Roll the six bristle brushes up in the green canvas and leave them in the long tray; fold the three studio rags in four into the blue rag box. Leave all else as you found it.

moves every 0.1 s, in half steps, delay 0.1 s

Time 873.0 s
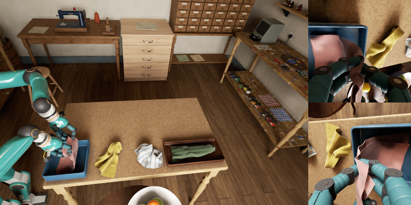C543 R405706373535592518408538489000t500493647i512506647m488504648e358651292 L402706395539592491592462510000t500505643i512494645m488494645e339660464

R498456500501500496500 L496456499
R498458500501500496500 L498458500501500496500
R500460500501500496500 L500460500
R502460500 L502460500501500496500
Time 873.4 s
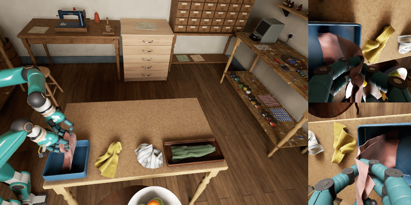C543 R405696373538591519409540490000t500493647i512506647m488504648e358646291 L402696395541591491591459510000t500505643i512494645m488494645e339655464

R502460500501500496500 L502458500
R502458500 L502458500500500498500
R502458500501500496500 L504458501501500496500
R504460501 L504460501
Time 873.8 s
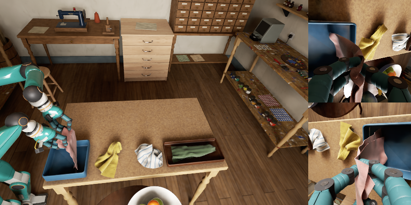C543 R405687373540589519410543490000t500493647i512506647m488504648e357642291 L402687395543590491590458510000t500505643i512494645m488494645e339650464

R504464501500500498500 L504464501500500498500
R504468501500500498500 L504468501500500498500
R502474500500500498500e496480501 L502474500500500498500
R502480500500500498500 L502480500500500498500
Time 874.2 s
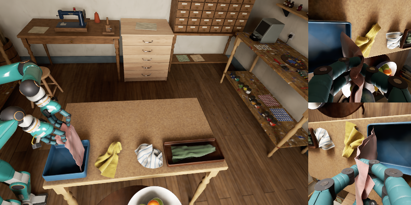C543 R406679373542589519411544490000t500493647i512506647m488504648e356637292 L403679395545589491589456510000t500505643i512494645m488494645e339646463

R500488500 L500488500
R500498500
hold
hold
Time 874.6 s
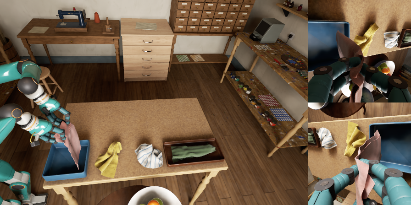C543 R406676373543588519411545490000t500493647i512506647m488504648e356636292 L403677395546588491589455510000t500505643i512494645m488494645e339645463

hold
hold
hold
hold
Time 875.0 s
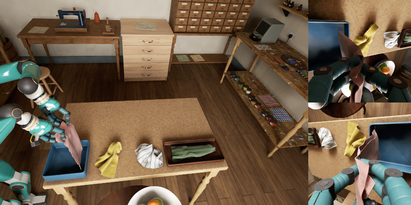C543 R406676373543588519411545490000t500493647i512506647m488504648e356636292 L403677395546588491589455510000t500505643i512494645m488494645e339645463

hold
hold
hold
hold
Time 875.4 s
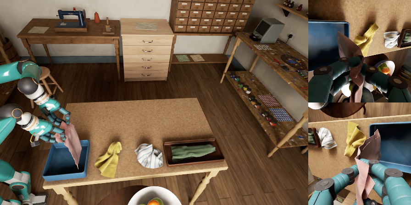C543 R406676373543588519411545490000t500493647i512506647m488504648e356636292 L403677395546588491589455510000t500505643i512494645m488494645e339645463

hold
R500506500 L500508500
R500514500 L500514500
R500522500 L500520500
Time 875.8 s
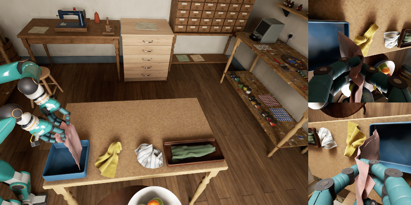C543 R406677373543588519411545490000t500493647i512506647m488504648e356636292 L403677395546588491589455510000t500505643i512494645m488494645e339645463

R500522500 L500522500
R498522500 L498522500
R498522500 L498522500
R494520499 L494518499e497502506
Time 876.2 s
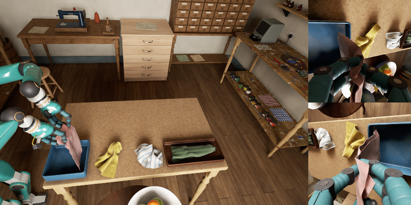C543 R406681373543588519411545490000t500493647i512506647m488504648e357638291 L403682395546588491589455510000t500505643i512494645m488494645e339648463

R488516498 L488516498
R480512495 L480512497
R474512495500500502500 L474512497500500502500
R472514496 L474512497
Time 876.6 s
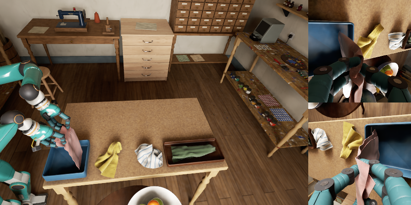C543 R404685372543588519411545490000t500493647i512506647m488504648e357640290 L400686395546588491589455510000t500505643i512494645m488494645e338649465

R474514497500500502500 L474514497500500502500
R474518497499500504500 L474518497499500504500
R476520497 L476520497499500504500
R476524497499500504500 L476524497499500504500
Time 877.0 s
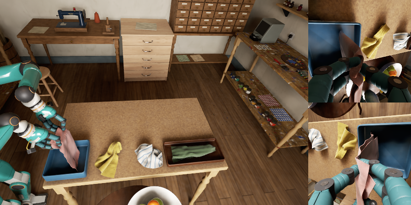C543 R397689372541589519410543490000t500493647i512506647m488504648e356642287 L394689394544589491590457510000t500505643i512494645m488494645e338651467

R476524497499500506500 L476526497499500504500
R476526497499500506500 L476528497499500506500
R476528497499500506500 L476528497499500506500
R476528497499500506500 L476528497499500506500
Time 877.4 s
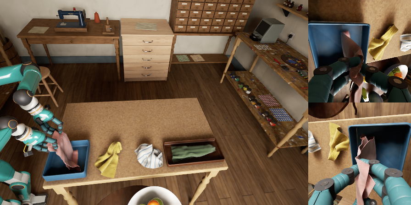C543 R393694371538590519409540490000t500493647i512506647m488504648e356643286 L389694394542590491591459510000t500505643i512494645m488494645e337653468

R478528497499500506500 L478528497499500506500
R478528497499500506500 L478528497499500506500
R476530497499500506500 L476528497499500506500
R474530497499500506500 L474530497499500506500
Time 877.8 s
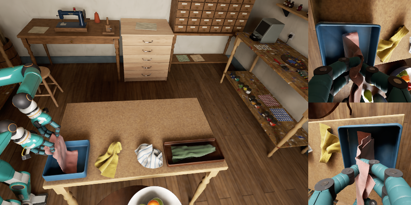C543 R387700371534592518407536490000t500493647i512506647m488504648e356646286 L384700393538592490592463511000t500505643i512494645m488494645e337656469

R474530497499500506500 L474532497499500508500
R474532497499500508500 L474532497499500508500
R474532497499500508500 L474532497499500508500
R474530497499500508500 L476530497499500508500
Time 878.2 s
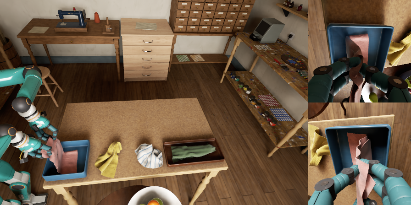C543 R382707370530594518406532489000t500493647i512506647m488504648e356650285 L378707392533594490594468511000t500505643i512494645m488494645e336660470

R476530497499500508500 L476530497499500508500
R478528497499500508500e500506500 L478528497499500506500
R482524498499500506500 L482524498499500506500
R486518498499500504500 L486518498
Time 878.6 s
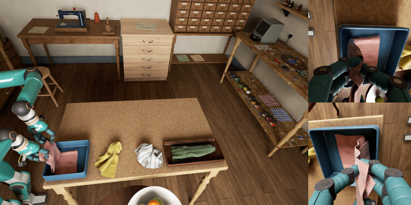C543 R376713370524595517404526489000t500493647i512506647m488504648e356653285 L373714392528595489596473511000t500505643i512494645m488494645e335664470

R488516496 L488514498499500504500
R494508497500500502500 L494508499
R498502500
L500500500
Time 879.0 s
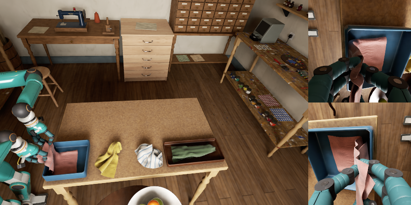C543 R374716369522596517404524489000t500493647i512506647m488504648e356654284 L371717391525596489596476511000t500505643i512494645m488494645e335665470

hold
hold
R504504501499500506500 L502504500499500506500
R506510499498500514500 L506508501498500514500
R510514499497500520500 L510514501497500520500
